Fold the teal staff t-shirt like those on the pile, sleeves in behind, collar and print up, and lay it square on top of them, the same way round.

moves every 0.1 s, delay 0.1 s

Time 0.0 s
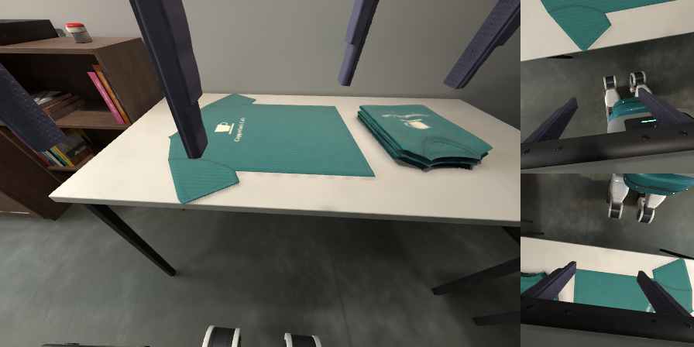C544 R543519314500600500400500507128e593486269 L467523284500600500600500493128e401491281

hold
B504500500
B516500500
B531500500
B544500500
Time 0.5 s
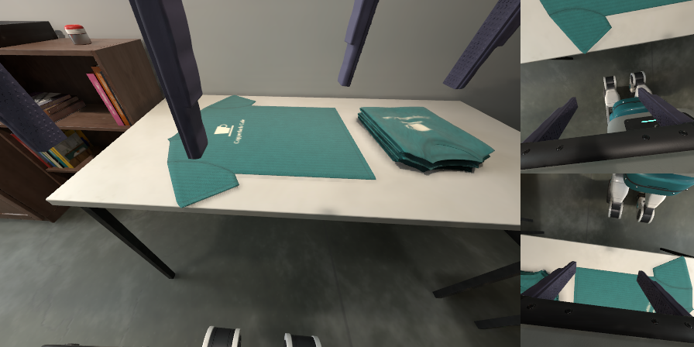C544 R543518314500600500400500507128e593486268 L467523284500600500600500493128e401491280

B553500500
B557500500
B555500500
B549500500
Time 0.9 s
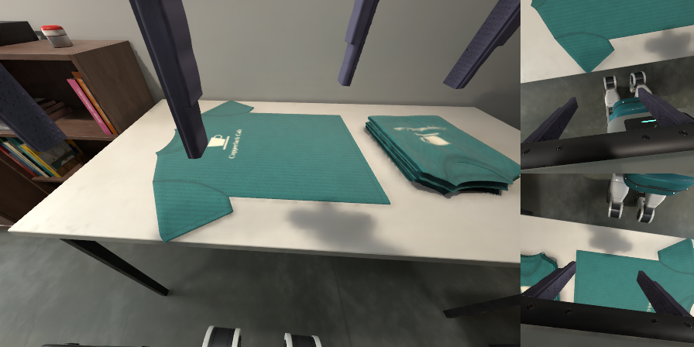C544 R543519314500600500400500507128e593486266 L467523284500600500600500493128e401490278

B539500500
B526500499
B511500499
hold
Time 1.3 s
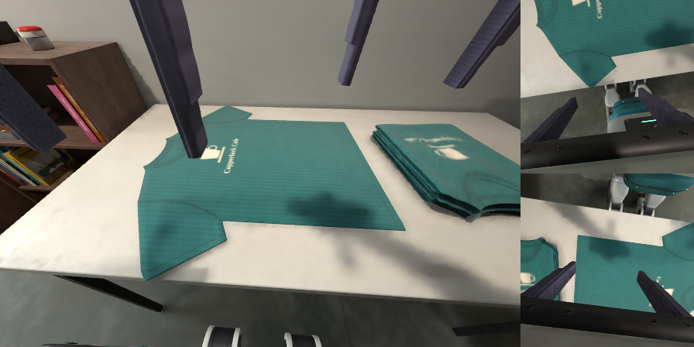C545 R543519314500600500400500507128e593486268 L467523284500600500600500493128e401490280

hold
hold
hold
hold
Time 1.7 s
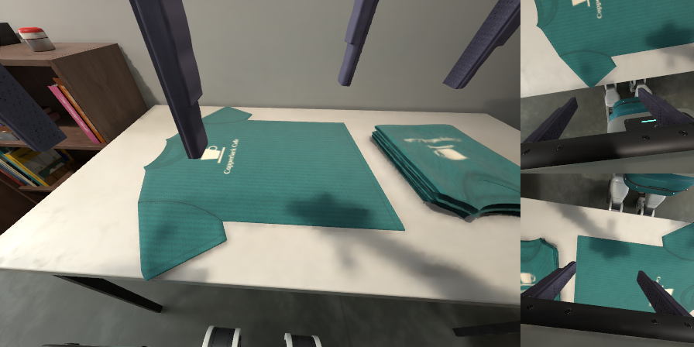C544 R543519314500600500400500507128e593486269 L467523284500600500600500493128e401491281

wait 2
R500501500 L500501500
Re503497500 Le498497501
Re505494501 Le497494501
Re505493501 Le496493502
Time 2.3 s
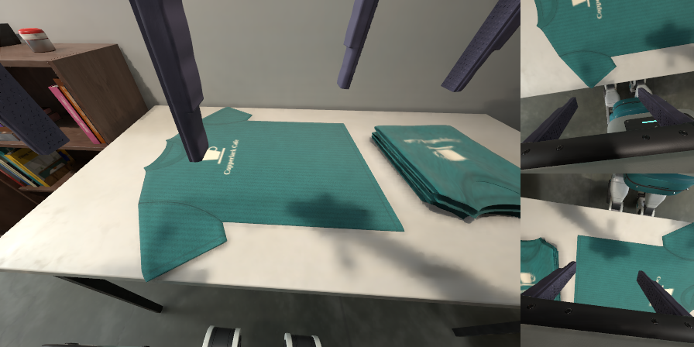C544 R543520314500600500400500507128e594487269 L467524284500600500600500493128e401492281

Re506492501 Le496493502
Re506491501 Le496492502
Re507490501 Le495490503
Re508488501 Le495489503
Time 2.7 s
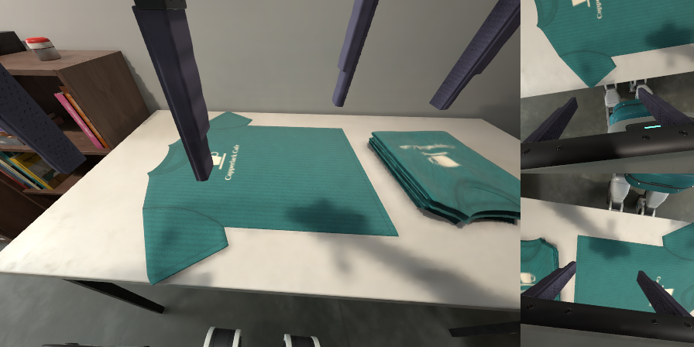C544 R543526314500600500400500507128e596489270 L467530284500600500600500493128e399494282

Re508487501 Le495488503
R500501500e507488501 Le495488503
Re507488501 Le495488503
Re507487502 Le495488502
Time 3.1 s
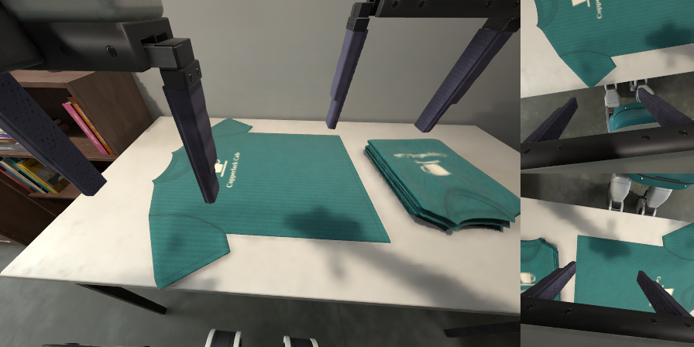C544 R543536314500600500400500507128e600493270 L467539284500600500600500493128e397498283

Re506487501 Le496488503
Re506487501 Le496488503
Re505488502 Le496488502
Re505489502 Le497489502
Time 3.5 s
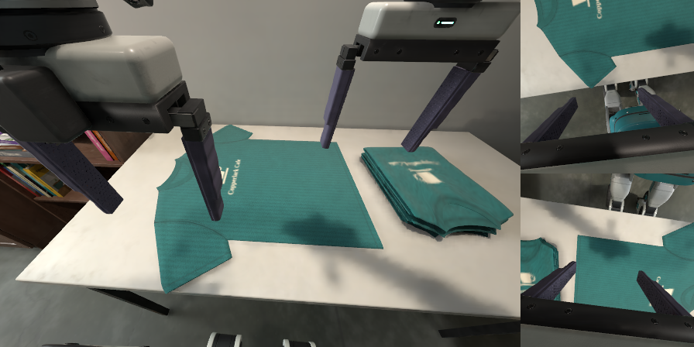C544 R543545314500600500400500507128e602496271 L467549284500600500600500493128e395502284

R500499500e504490501 Le498490502
Re503491501 Le498492502
Re502492501 L500499500e498493502
Re502494501 Le499494501
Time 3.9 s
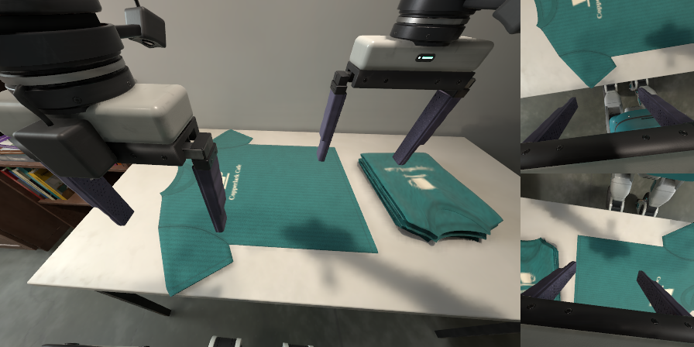C544 R543551314500600500400500507128e604498272 L467555284500600500600500493128e394504285

hold
hold
hold
hold
hold
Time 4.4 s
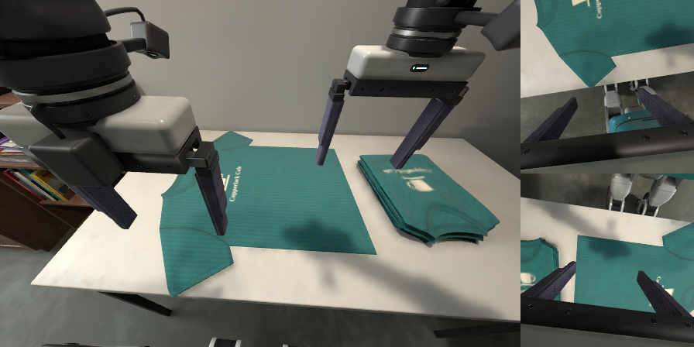C544 R543553314500600500400500507128e605499272 L467557284500600500600500493128e394505286

R505504502500504500496 L493503507500496500496
R509509503500508500492 L486508515500492500492
R511512504500509500500 L482511519500491500500
R512512505500510500490 L482511520500490500492
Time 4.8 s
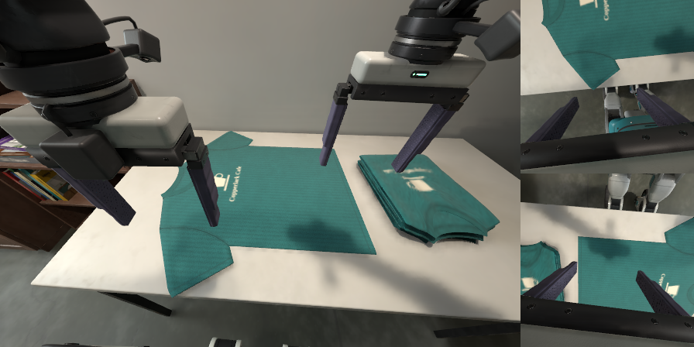C544 R546556315500600500401500515120e606500271 L463559288500600500600500501120e391507284

R514513504500511500500 L481512521500488500500
R514515504500512500494e509503495 L479514522500487500494e484510490
R515516505500513500500 L478515523501487501500
R515516505500514500493 L478515523501487501494
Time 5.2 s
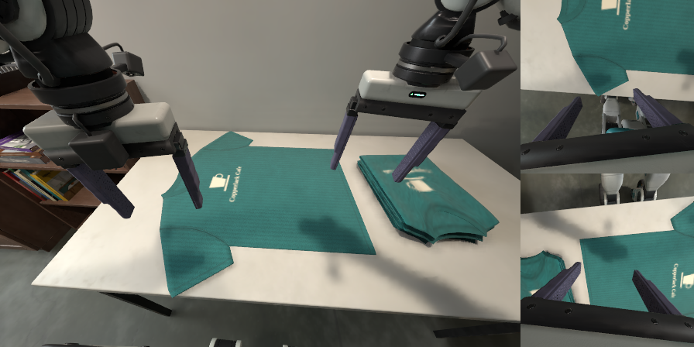C544 R552563317500600500405500532109e610503270 L454566298501600499598500519108e383514281

R515518506500515500500 L478516524500486500500
R515519506500515500493 L478517525500484500493
R515519505500516500500 L477518524501484500500
R515520505500516499493 L478518523501484501492
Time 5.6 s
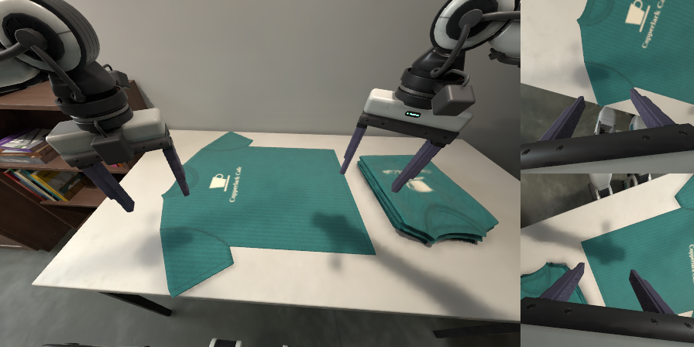C544 R559571319499600500415500553095e613507268 L445574308501600499591500541095e378519277

R515520505500517499500 L479519522501483501500
R514521505500517500492 L480520522501482500493
R513522505501517500500 L482520521501482500500
R512522505501517500493e504505497 L483520519500483500492
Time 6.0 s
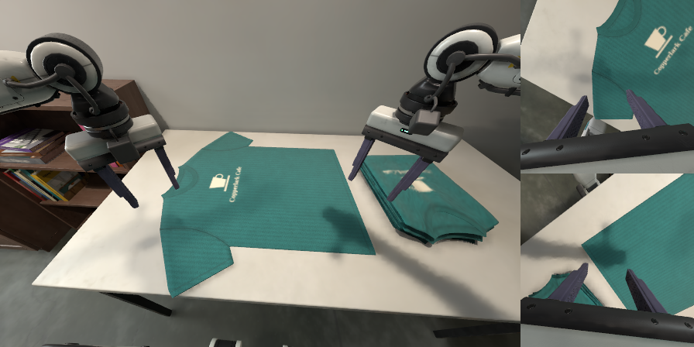C544 R565580321500600500431500573080e616511267 L435582318501600500577500563080e375524274

R511522504500518500500 L485521517500483500500
R510522504500518500494 L486521516501483501495
R509522503500516500500 L488521514501484501500e499502499
R508522503500514500496 L490520512501485500495
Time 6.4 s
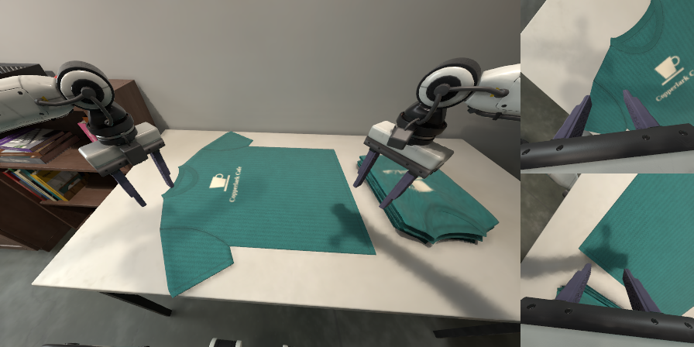C544 R570590323500600500453500588067e618513266 L429591325500600500558500581067e374528274

R507522503500513500500 L491519511501486500500
R507521503501513500496 L491520511500487500496
R507520503501512500500 L492520510500488500500
R506520503500511500496 L493519509500489500496
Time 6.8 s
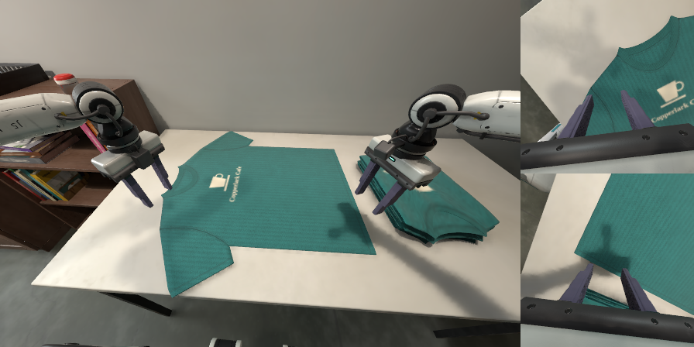C544 R573599324500600500472500596059e619517267 L425600330500600500540500592058e374529274

R505519502500511500500 L494518508501489500500
R504518502500511500497e500504502 L494518506501490500497
R504517501500510500500e499503503 L495517505500490500500
R503516501500509500497 L496516505500490500497
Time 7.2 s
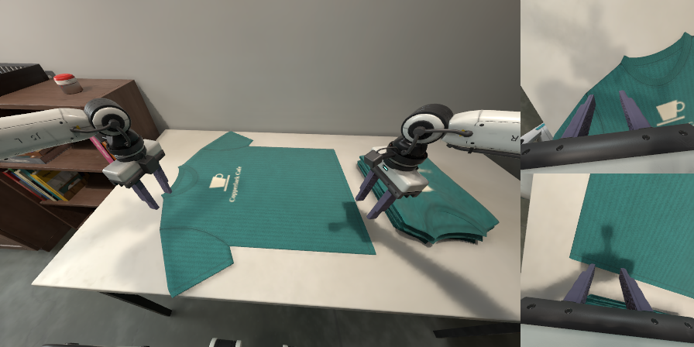C544 R575608325500600500489500599052e619520268 L422609333500600500524500597051e375532275

R502516501500509500500 L498515504500492500500
R502515502501508500500 L499513503501492500500
R502513501501507500500 L499512502501493500500
R501511500500506500500 L499510501500494500500
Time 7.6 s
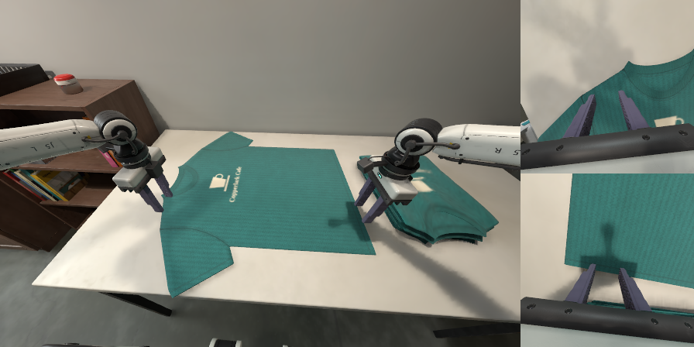C544 R576615326500600500502500600049e619523269 L421615335500600500511500599048e375534276

R500506501500504500500 L500506500500496500500
R500502500500501500497 L500502500500499500497
hold
hold
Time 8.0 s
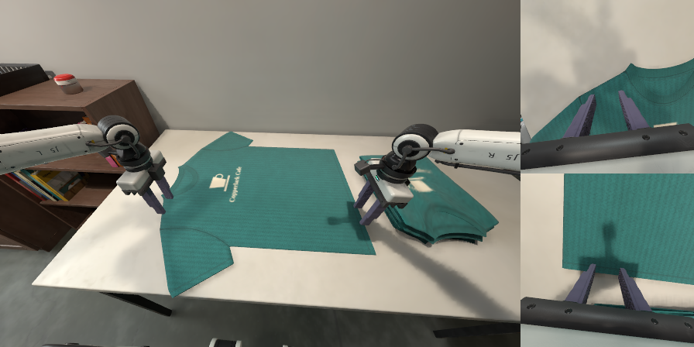C544 R576617326500600500507500600049e619524270 L421617335500600500507500600048e376535277

hold
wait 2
R500502500 L500502500
R500505500 L500505500
R500507500 L499507500
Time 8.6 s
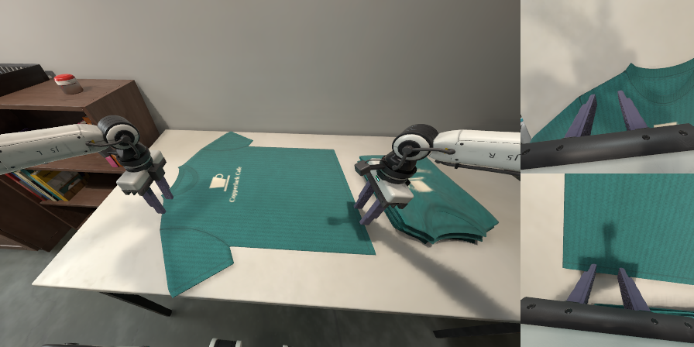C544 R576618326500600500506500600046e619524270 L421618335500600500507500600045e376535277

R500508500 L499508500
R500508500 L499509500
R500509500 L499509499
R500509500 L500509499
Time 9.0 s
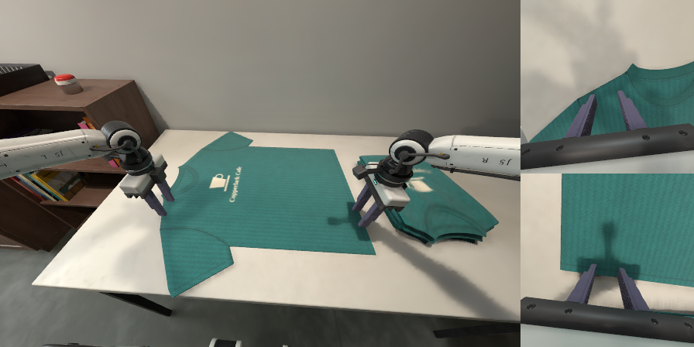C544 R576621326500600500506500600046e618526270 L420621335500600500507500600045e376537277

R501508500 L500508499
R501507500 L500507500
R500506500 L499506500
R500503500
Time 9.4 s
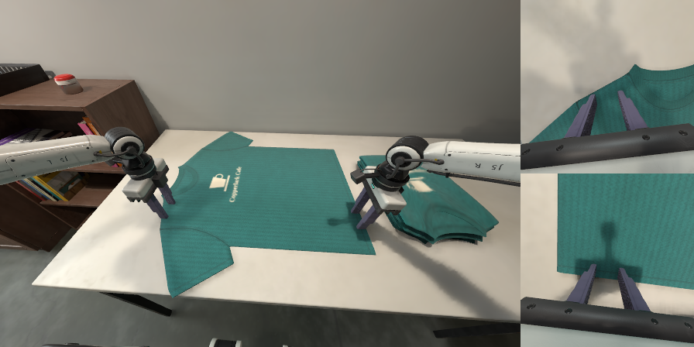C544 R577625326500600500506500600046e618527271 L420625335500600500507500600045e376538277

R500501500 L500501500
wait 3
R500501500
R500501500500500500495 L500501500500500500495
hold
hold
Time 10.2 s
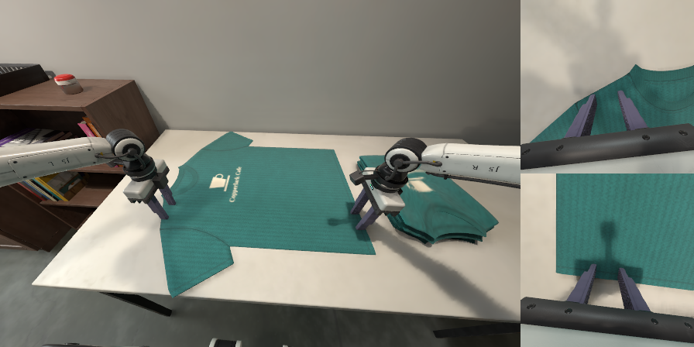C544 R577626326500600500506500600046e618528271 L420626335500600500507500600045e376538277

hold
hold
hold
R500501500500500500495 L500501500500500500495
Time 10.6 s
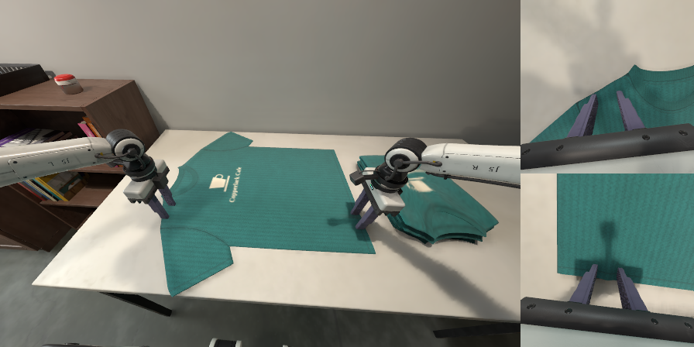C544 R577626326500600500506500600041e618528271 L420626335500600500507500600040e376538277

hold
R500501500500500500494 L500501500500500500495
hold
R500501500500500500495 L500501500500500500494
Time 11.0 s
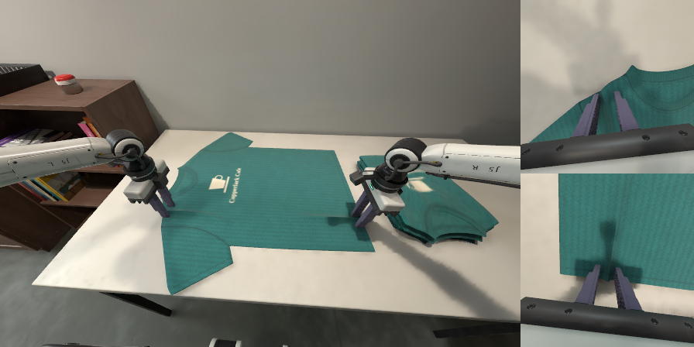C544 R576626326500600500506500600030e618528271 L420626335500600500507500600031e376538277

hold
R500501500500500500495 L500501500500500500495
hold
R501501500500500500495 L499501500500500500495
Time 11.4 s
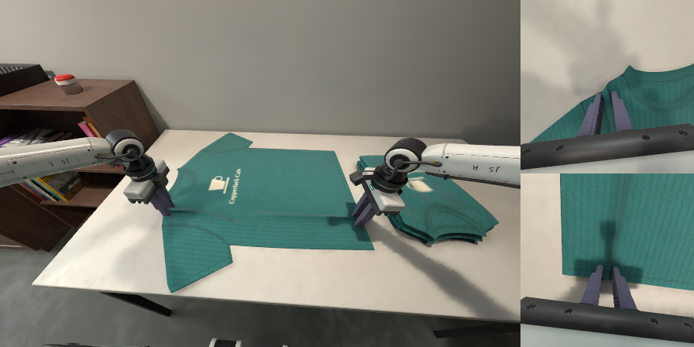C544 R576626326500600500506500600020e618528271 L420626335500600501507499600020e376538277

hold
hold
R500501500500500500495 L500501500499500501495
hold
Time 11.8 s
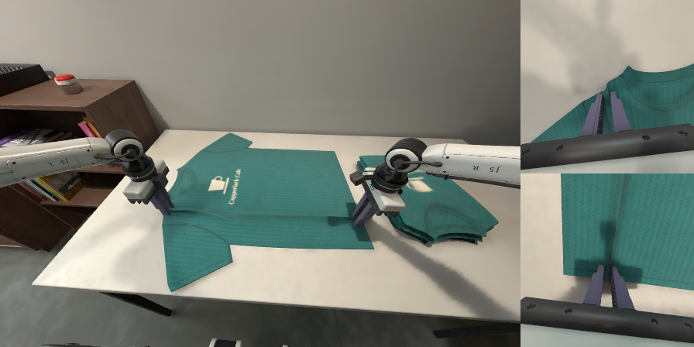C544 R577626326500600500506500600016e618528271 L420626335501600501507499600015e376538277

L500501500500500500500
hold
R500501500500500500497 L500501500500500500497
R500501500500500500497
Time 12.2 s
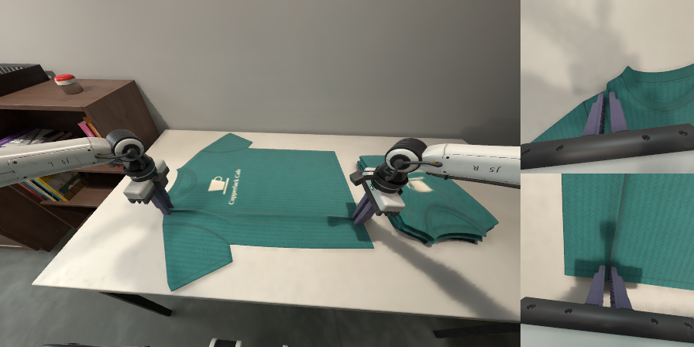C544 R576626326500600500506500600011e618528271 L420626335500600500507500600010e376538277

hold
hold
R501501500499500500495
hold
hold
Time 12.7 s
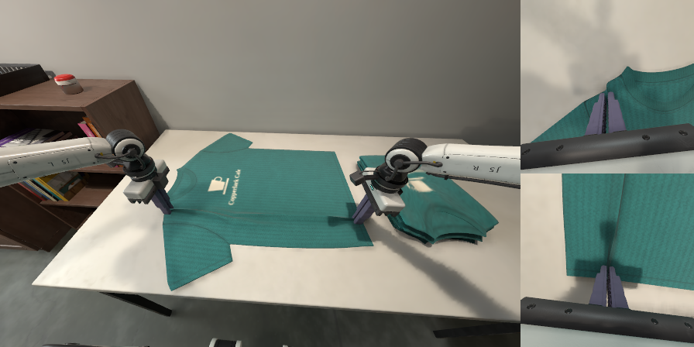C544 R577626326500600500506500600004e618528271 L420626335500600500507500600006e376538277

R500501500
hold
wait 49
R501495501501500500500 L500495502501500500500
R501489503502500500500 L500489503502500500500
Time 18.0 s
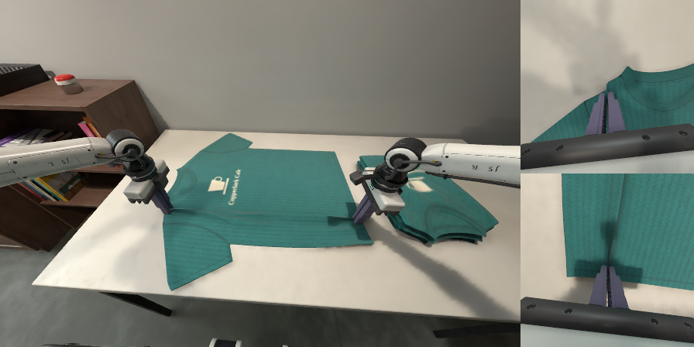C544 R577625326500600500506500600004e618528271 L420625335500600500507500600006e376538277

R501485504503500500500e502490495 L500485504502500500495
R501484504503500499500 L499484504502500500500
R500482504503500499500 L499483505503500500500
R501481505503500500500 L500481506503500500500
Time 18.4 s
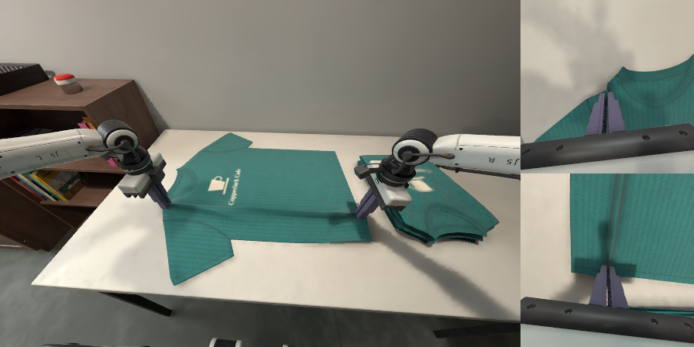C544 R577618327500600504506496600004e619524269 L420618336500600504507496600005e375536276

R501480506503500500500 L500480506503500500500
R501480506503500500500 L500480506503500500500
R501480506503500499500 L500480507503500499500e499492498
R501480507504500499500 L500479508504500499500e500491499
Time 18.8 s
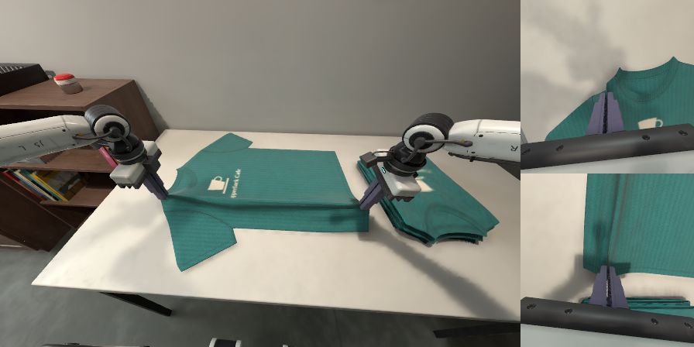C544 R577610330500600509506491599004e620521267 L420610339500600509507491599004e374534274

R501478509504500499500 L500479509504500500500
R501478509504500500500 L501479510504500500500
R501478511504500500500 L501478511505500500500
R501478511505500499500 L501478511505500500500
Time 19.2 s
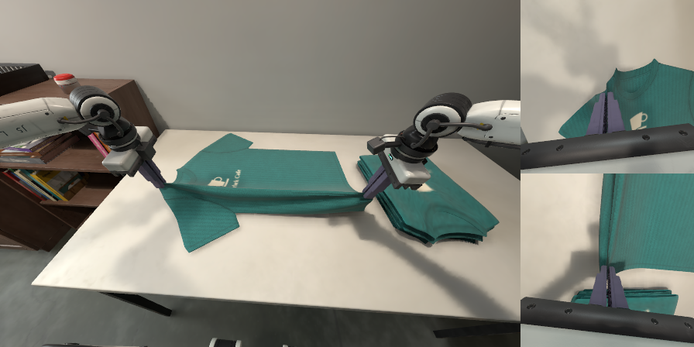C544 R578600334501599515506485599004e621518265 L420600343501599515506485599004e374531274

R501478512505500499500 L501477512505500500500
R501478512505500500500 L501477513504500500500
R501478514505500500500 L501478514504500500500
R501478514505500499500 L501478515505500500500
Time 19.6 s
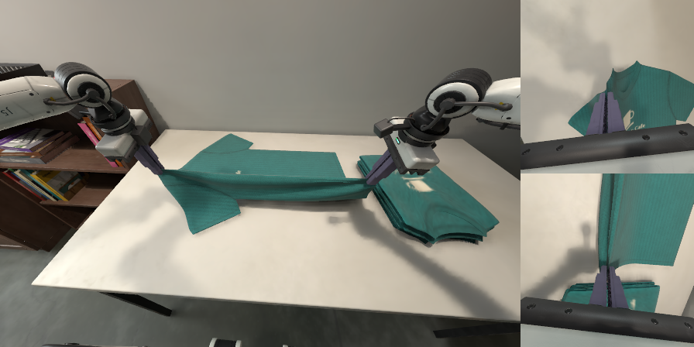C544 R578590339501598522506478597004e621516264 L421590349501598521506479597004e374528274

R501479514504500499500e496490501 L500479515505500500500
R501479515505500500500 L500480516505500500500
R501480515505500500500 L501480516505500500500
R502481515504500499500 L501481516505500500500
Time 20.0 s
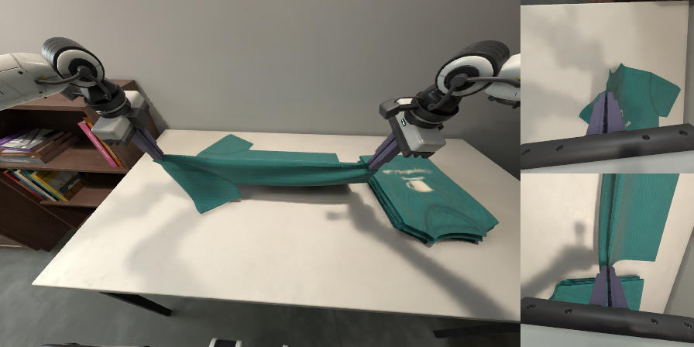C544 R578581345502596528506472596004e619513264 L421581356502596528506472596004e376526276

R502482515504500499500 L501482516505500500500
R501483516505500500500 L501483516504500499500
R501484516505500500500 L501483515504500500500
R501485515504500499500 L501485515504500500500
